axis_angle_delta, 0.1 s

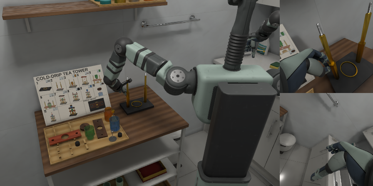R 419 -237 428, 0 0 -100, 100 0 0, 81, tips 13 -10 103, 18 89 104, 3 90 105, -11 90 102. L 463 462 127, 20 -48 -86, -92 -40 1, 2, tips 7 -34 102, 21 -53 106, 5 -45 102, -8 -36 46. Base. Camera -768 359 879, 85 1 -52, 1 -100 0

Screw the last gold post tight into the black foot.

right position: 0.0 0.0 0.0; rotation: 0.53 -0.85 0.08 0.1
left position: -0.1 -0.1 0.0; rotation: -0.01 0.02 1.00 2.5; gripper: 0.4; thumb: 0.1 0.2 0.0; index: 0.0 -0.1 0.0; middle: 0.0 0.0 0.0; ring: 0.0 0.0 0.0
base: 0.0 0.0 0.0
